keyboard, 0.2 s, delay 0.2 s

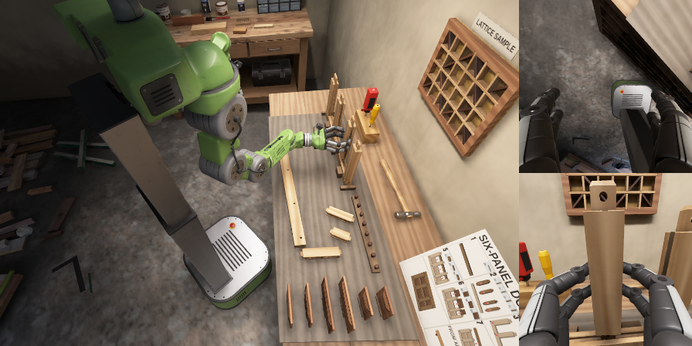R 312 805 799, 100 0 -5, -5 0 -100, 33, tips 19 -24 146, 18 25 146, -18 25 146, -18 -23 145. L -203 758 1111, 0 100 0, 65 0 -76, 126, tips 18 74 147, 18 -74 147, -18 -74 147, -18 74 147. Base. Camera 989, -6 78 62, 100 8 0

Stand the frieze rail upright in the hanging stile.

R> d1 f6 x15 ring 0 1 -2 L> d1 w1
